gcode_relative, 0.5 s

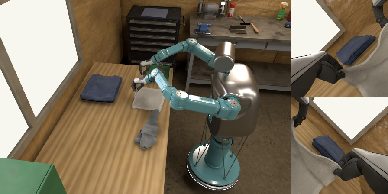R 682 -228 990, 24 1 -97, 97 4 24, 0, tips 18 43 123, 22 55 126, 6 51 123. L 691 -8 991, 24 -3 -97, -97 9 -24, 0, tips 17 -43 123, 22 -54 125, 5 -53 123. Base. Camera 447 1241 1979, 11 -76 -64, -99 -15 1

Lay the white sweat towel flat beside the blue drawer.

T1 G91 G1 X-44.5 Y0.2 Z-22.2 A-0.2 B-2.0 C-1.2 S0.0
T2 G91 G1 X-41.1 Y2.0 Z-22.9 A-0.4 B-2.2 C-0.1 S0.0
